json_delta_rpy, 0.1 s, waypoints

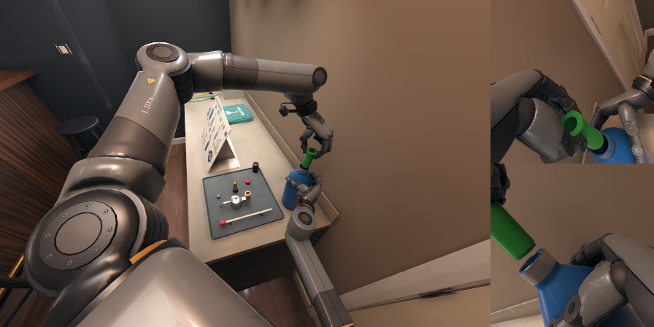R 608 114 178, 65 73 -21, 75 -67 0, 83, tips 22 -11 123, 27 84 125, 6 93 124, -17 93 121. L 601 113 323, 0 0 -100, -3 100 0, 21, tips 17 -27 123, 25 -65 125, 6 -63 124, -14 -43 57. Base. Head 36 44. Camera 113 48 690, 58 42 -70, 58 -81 0

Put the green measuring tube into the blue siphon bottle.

{"right": {"position": {"x": 4.3, "y": -4.1, "z": -15.4}, "rotation": {"roll": -0.4, "pitch": 0.7, "yaw": -0.3}, "grip": 0.71, "thumb": {"thumb_x": -3.2, "thumb_y": 44.6, "thumb_z": 1.9}, "index": {"index_x": -2.0, "index_y": -26.0, "index_z": -4.2}, "middle": {"middle_x": 0.0, "middle_y": -14.1, "middle_z": -1.0}, "ring": {"ring_x": 1.0, "ring_y": -7.5, "ring_z": -0.4}}, "left": {"position": {"x": 5.0, "y": 4.4, "z": -7.3}, "rotation": {"roll": -2.3, "pitch": 1.1, "yaw": 0.0}, "grip": 0.06, "thumb": {"thumb_x": 1.7, "thumb_y": -11.8, "thumb_z": -3.0}, "index": {"index_x": -1.0, "index_y": 8.9, "index_z": -2.3}, "middle": {"middle_x": 0.0, "middle_y": 4.6, "middle_z": -2.0}, "ring": {"ring_x": 0.1, "ring_y": -0.1, "ring_z": 0.0}}, "base": {"forward": -0.3, "left": 0.0, "turn_left": 0.0}, "head": {"pan": -0.1, "tilt": 0.0}}
